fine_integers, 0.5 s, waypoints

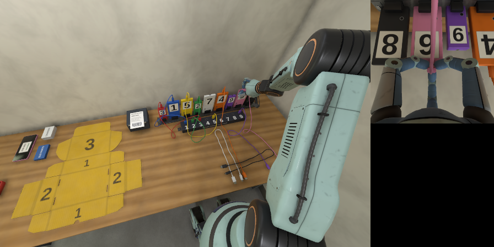R 593 -300 937, 72 -1 -70, 36 86 36, 12, tips 0 -15 131, 12 6 130, -12 7 131. Base. Camera 43 192 1509, 56 -14 -82, -24 -97 0
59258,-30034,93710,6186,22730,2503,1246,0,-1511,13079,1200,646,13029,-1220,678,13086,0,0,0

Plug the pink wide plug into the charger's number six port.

59325,-29967,93649,6175,22739,2504,39,0,-1017,12866,517,299,12684,-448,272,12646,2,17,-1
